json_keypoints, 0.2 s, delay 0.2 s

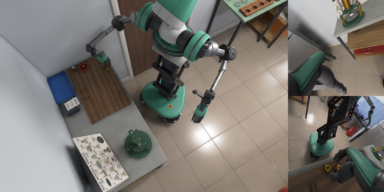R 317 -486 63, 0 -1 -100, -37 93 -1, 42, tips 15 18 124, 24 76 125, 6 75 125, -10 40 66, -21 39 60. L 226 441 121, -1 -1 -100, -98 -18 1, 96, tips 15 12 123, 21 -101 126, 4 -106 126, -13 -107 122, -28 -104 102. Base. Camera 790 493 1609, -26 -29 -92, -65 76 -5
{"right": {"points": [316.9, -485.1, 183.3, 328.4, -515.0, 63.6, 305.6, -457.2, 63.1], "thumb": [15.0, 18.3, 124.4], "index": [23.6, 75.5, 125.3], "middle": [6.2, 75.4, 125.1], "ring": [-9.8, 40.3, 66.1], "little": [-21.4, 39.1, 60.0]}, "left": {"points": [227.3, 441.7, 240.9, 168.6, 430.5, 121.7, 282.7, 451.3, 120.0], "thumb": [15.0, 11.9, 123.1], "index": [21.2, -101.1, 125.7], "middle": [3.6, -106.0, 125.7], "ring": [-12.6, -107.2, 121.9], "little": [-27.9, -104.1, 102.4]}, "base": [0.0, 0.0, 0.000]}

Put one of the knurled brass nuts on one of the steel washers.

{"right": {"points": [309.3, -497.2, 176.5, 321.9, -527.3, 56.8, 296.2, -470.5, 56.1], "thumb": [15.1, 18.1, 124.4], "index": [23.6, 75.4, 125.0], "middle": [6.1, 75.6, 125.2], "ring": [-9.9, 40.6, 66.1], "little": [-21.5, 39.1, 59.5]}, "left": {"points": [227.3, 441.8, 240.8, 168.6, 430.6, 121.7, 282.7, 451.5, 119.9], "thumb": [15.0, 12.0, 123.5], "index": [21.3, -104.9, 124.7], "middle": [3.7, -106.2, 125.7], "little": [-27.8, -104.4, 102.5]}}
